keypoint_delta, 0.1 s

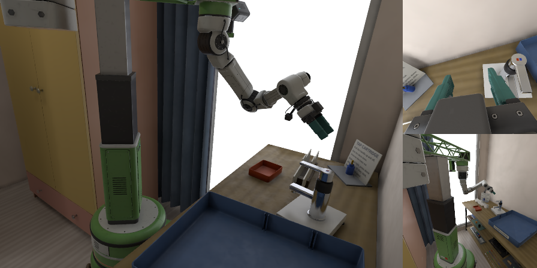R 481 285 877, 58 67 -47, -64 2 -77, 68. Base. Camera 582, 2 34 94, 100 -5 0

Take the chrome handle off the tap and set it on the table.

R480521447493505492486503498 B500500500
